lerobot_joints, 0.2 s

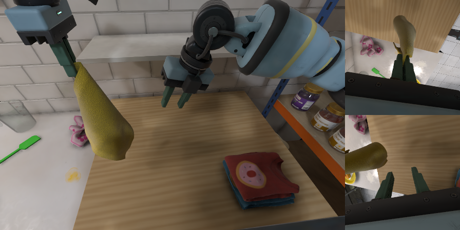R joints 113 30 -78 102 -82 82 64, 474 -42 1121, 9 34 -94, 18 -93 -32, 40. L joints 133 34 -86 88 110 -108 -31, 484 182 1228, 1 1 -100, -100 -2 -1, 3. Torso joints 470. Base. Head -6 45. Camera 152 -8 1392, 71 -7 -70, -10 -99 0
{"right_j1.pos": 113.2, "right_j2.pos": 29.6, "right_j3.pos": -78.2, "right_j4.pos": 101.9, "right_j5.pos": -82.2, "right_j6.pos": 82.4, "right_j7.pos": 64.0, "right_grip.pos": 36, "left_j1.pos": 132.7, "left_j2.pos": 33.6, "left_j3.pos": -86.4, "left_j4.pos": 88.0, "left_j5.pos": 110.0, "left_j6.pos": -107.8, "left_j7.pos": -30.8, "left_grip.pos": 3, "t1.pos": 470.0, "forward.pos": 0.0, "left.pos": 0.0, "turn_left.pos": 0.0, "pan.pos": -5.8, "tilt.pos": 44.6}

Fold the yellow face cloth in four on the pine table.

{"right_j1.pos": 113.2, "right_j2.pos": 29.6, "right_j3.pos": -78.2, "right_j4.pos": 101.9, "right_j5.pos": -82.2, "right_j6.pos": 82.4, "right_j7.pos": 64.1, "right_grip.pos": 36, "left_j1.pos": 132.7, "left_j2.pos": 33.6, "left_j3.pos": -86.4, "left_j4.pos": 87.9, "left_j5.pos": 110.1, "left_j6.pos": -107.9, "left_j7.pos": -30.8, "left_grip.pos": 0, "t1.pos": 470.1, "forward.pos": 0.1, "left.pos": 0.0, "turn_left.pos": 0.0, "pan.pos": -5.8, "tilt.pos": 44.6}
